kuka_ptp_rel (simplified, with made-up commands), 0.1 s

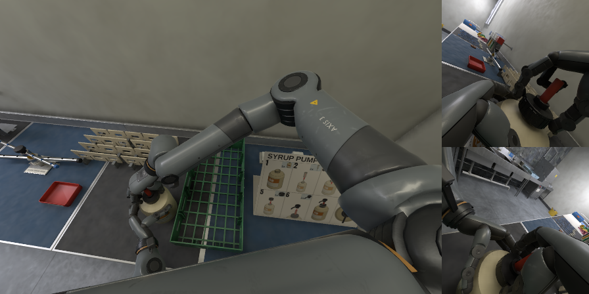R joints 85 22 -100 103 82 -26 -5, 377 196 1000, 1 2 -100, -22 97 2, 57, tips 17 10 124, 27 83 125, 6 83 125, -13 40 65. L joints -45 21 -22 106 -116 -35 -149, 369 204 951, 88 -38 -28, -41 -91 -3, 96, tips 18 20 118, 28 -99 125, 6 -104 125, -17 -101 122. Torso joints 817. Base. Head -10 53. Camera 123 -12 1564, 59 -11 -80, -17 -98 0

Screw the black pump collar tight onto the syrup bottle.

R: PTP_REL {A1 -3.00, A2 -1.20, A3 3.99, A4 -2.95, A5 4.32, A6 -6.18, A7 -11.22}
R: GRIP(56.6)
L: PTP_REL {A1 0.04, A2 0.06, A3 0.01, A4 -0.07, A5 0.00, A6 -0.03, A7 0.11}
L: GRIP(90.3)
L: SET_ring({ring_x 1.0, ring_y 0.1, ring_z -0.1})
